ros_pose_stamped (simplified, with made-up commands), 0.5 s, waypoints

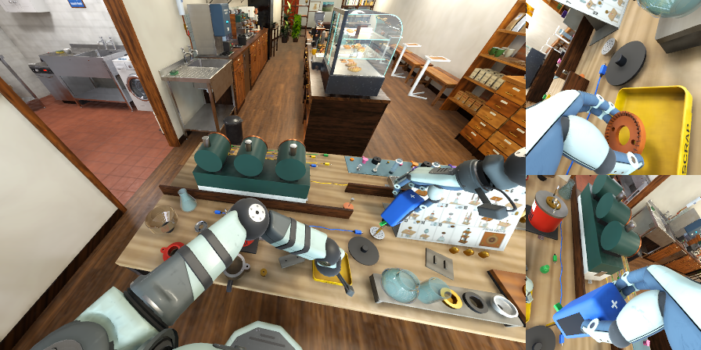R 470 -302 1201, 0 -1 -100, 70 71 0, 35, tips 20 12 104, 19 61 105, 5 58 104, -8 32 49. L 415 -201 859, 0 1 -100, -82 57 1, 52, tips 13 -6 105, 20 -70 105, 5 -71 105, -8 -36 47. Base. Head 10 45. Camera 135 9 1564, 69 13 -71, 17 -98 0
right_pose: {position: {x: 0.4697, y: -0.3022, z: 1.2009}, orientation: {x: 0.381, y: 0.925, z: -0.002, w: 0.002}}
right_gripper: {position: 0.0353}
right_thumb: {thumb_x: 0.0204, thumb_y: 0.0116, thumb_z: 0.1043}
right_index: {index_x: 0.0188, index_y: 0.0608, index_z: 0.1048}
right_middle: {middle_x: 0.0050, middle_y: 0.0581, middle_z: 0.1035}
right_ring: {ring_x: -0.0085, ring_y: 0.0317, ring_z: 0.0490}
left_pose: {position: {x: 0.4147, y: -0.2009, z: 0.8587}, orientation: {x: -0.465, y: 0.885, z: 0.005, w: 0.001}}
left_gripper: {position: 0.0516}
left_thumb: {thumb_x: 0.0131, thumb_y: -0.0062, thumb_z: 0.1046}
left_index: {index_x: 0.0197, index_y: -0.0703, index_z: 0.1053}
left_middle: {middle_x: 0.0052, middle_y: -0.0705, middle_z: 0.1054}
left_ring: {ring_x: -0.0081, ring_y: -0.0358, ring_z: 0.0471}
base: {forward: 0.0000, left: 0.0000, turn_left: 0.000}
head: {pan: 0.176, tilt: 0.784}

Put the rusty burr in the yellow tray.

right_pose: {position: {x: 0.4690, y: -0.3004, z: 1.2013}, orientation: {x: 0.379, y: 0.925, z: -0.003, w: 0.000}}
right_gripper: {position: 0.0200}
right_thumb: {thumb_x: 0.0190, thumb_y: 0.0427, thumb_z: 0.0954}
right_index: {index_x: 0.0178, index_y: 0.0438, index_z: 0.1001}
right_middle: {middle_x: 0.0051, middle_y: 0.0465, middle_z: 0.0994}
right_ring: {ring_x: -0.0085, ring_y: 0.0312, ring_z: 0.0487}
left_pose: {position: {x: 0.4138, y: -0.2072, z: 0.8547}, orientation: {x: -0.465, y: 0.885, z: 0.002, w: 0.001}}
left_gripper: {position: 0.0371}
left_thumb: {thumb_x: 0.0135, thumb_y: -0.0228, thumb_z: 0.1037}
left_index: {index_x: 0.0188, index_y: -0.0620, index_z: 0.1047}
left_middle: {middle_x: 0.0053, middle_y: -0.0612, middle_z: 0.1032}
left_ring: {ring_x: -0.0081, ring_y: -0.0351, ring_z: 0.0479}
base: {forward: 0.0001, left: -0.0001, turn_left: 0.000}
